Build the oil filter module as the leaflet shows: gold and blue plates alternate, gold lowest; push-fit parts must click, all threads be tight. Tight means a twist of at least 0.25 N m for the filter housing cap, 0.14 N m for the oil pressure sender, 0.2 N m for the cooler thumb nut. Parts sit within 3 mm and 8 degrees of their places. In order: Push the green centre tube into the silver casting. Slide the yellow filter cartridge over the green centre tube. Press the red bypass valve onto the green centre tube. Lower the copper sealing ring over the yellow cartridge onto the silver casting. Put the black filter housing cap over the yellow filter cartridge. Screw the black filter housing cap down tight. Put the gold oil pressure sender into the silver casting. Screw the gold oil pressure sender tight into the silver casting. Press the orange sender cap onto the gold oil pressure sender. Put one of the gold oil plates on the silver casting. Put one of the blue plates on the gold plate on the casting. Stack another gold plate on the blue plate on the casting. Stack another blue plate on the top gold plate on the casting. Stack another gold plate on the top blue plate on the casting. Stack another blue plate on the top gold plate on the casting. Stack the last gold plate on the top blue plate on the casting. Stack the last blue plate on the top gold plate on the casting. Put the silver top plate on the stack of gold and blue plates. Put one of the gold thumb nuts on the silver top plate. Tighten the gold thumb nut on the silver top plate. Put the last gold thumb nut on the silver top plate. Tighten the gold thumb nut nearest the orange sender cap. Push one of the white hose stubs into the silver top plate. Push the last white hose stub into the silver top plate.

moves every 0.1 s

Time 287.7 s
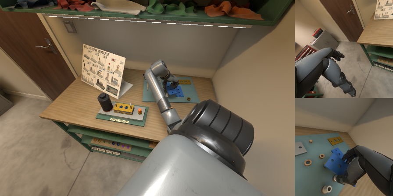C548 R539632395500600501592499539048t517514624i527579625m506579625r486543557e537618304 L365592263501600500574499433096t517513622i529394623m506393625r482393621e404595176 E452548

R453489475499482500500e493507482
R452489475500482501500e493506484
R452489475500482501500e494505486
R452488475499482500500
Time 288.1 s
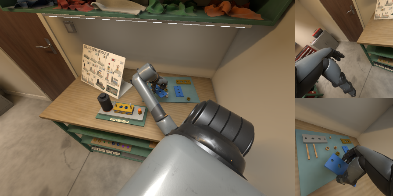C548 R520628385500600501580500560048t517514624i527579625m506579625r486543557e534621297 L365592263501600500574499433096t517513622i529394623m506393625r482393621e404595176 E452548

R453489475499482500500 L500499499
R453489475500481500500
R453489474500481500500 L500500499
R453489475499482501500
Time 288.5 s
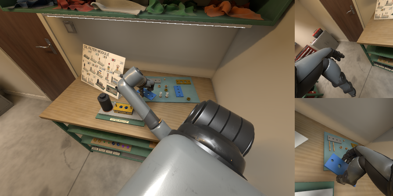C548 R500623375501600501561499580048t517514624i527579625m506579625r486543557e530622293 L365592263501600500574499433096t517513622i529394623m506393625r482393621e404595175 E452548

R453489475499482501500e489500499
R453490475500482500500e490499501
R454491475500482500500e488498500
R457493477500484501500e487498499
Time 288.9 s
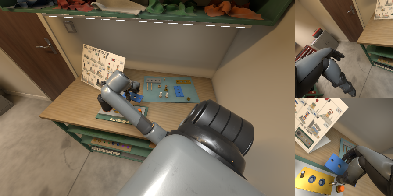C548 R477619362501600500534499594048t517514624i527579625m506579625r486543557e525622293 L365592263501600500574499433096t517513622i529394623m506393625r482393621e404595175 E452548

R463496480500486501500
R474503486499489500500
R484508492499492500500
R493507497
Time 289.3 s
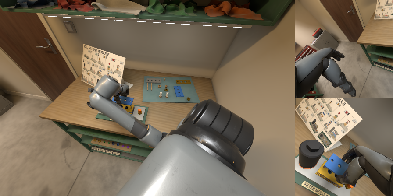C548 R465619356501600500517500598048t517514624i527579625m506579625r486543557e523622292 L365592263501600500574499433096t517513622i529394623m506393625r482393621e405595176 E452548

R499503499500498501500
hold
hold
hold
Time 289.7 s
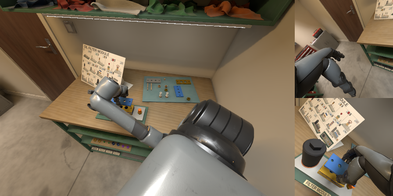C548 R464620356500600500516500599048t517514624i527579625m506579625r486543557e523622291 L365592263501600500574499433096t517513622i529394623m506393625r482393621e404595175 E452548

hold
Rt503525495r500500499
hold
R501500501
hold
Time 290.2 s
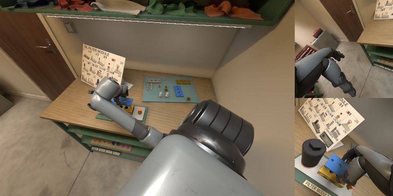C548 R464620356500600500516500599048t517514624i527579625m506579625r486543557e523622291 L365592263501600500574499433096t517513622i529394623m506393625r482393621e404595175 E452548

hold
hold
R500503501
R500507501
R501507501
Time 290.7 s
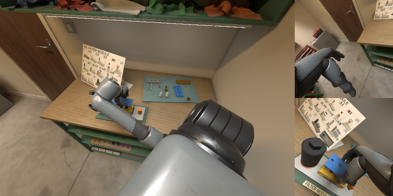C548 R464623356500600500516500599048t517515624i527580625m506579625r486543557e524622291 L365592263501600500574499433096t517513622i529394623m506393625r482393621e404595175 E452548

R500504500
R500501501
R500501501
R501501500
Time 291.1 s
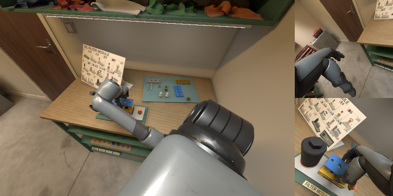C548 R464623357500600500516500599048t518514624i527579625m506579625r486543557e524622290 L365592263501600500574499433096t517513622i529394623m506393625r482393621e404595176 E452548

R501501499
hold
R499500499
R499500499
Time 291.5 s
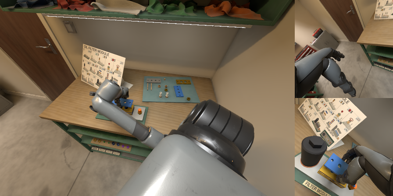C548 R464624356500600500516500599048t518514624i527580625m506579625r486543557e525622290 L365592263501600500574499433096t517513622i529394623m506393625r482393621e404595175 E452548

R499500501
hold
R501501501t501525495
hold
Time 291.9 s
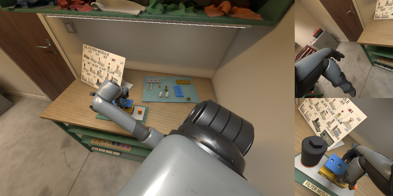C548 R464624356500600500516500599048t518514624i527579625m506579625r486543557e525622290 L365592263501600500574499433096t517513622i529394623m506393625r482393621e404595176 E452548

R501501500
hold
hold
hold
R500507499
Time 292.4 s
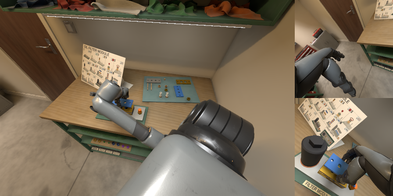C548 R464624356500600500516500599048t518514624i527579625m506579625r486543557e525622290 L365592263501600500574499433096t517513622i529394623m506393625r482393621e404595175 E452548

R501514499
R501519500
R500521500e514501501
R500518500e515500506
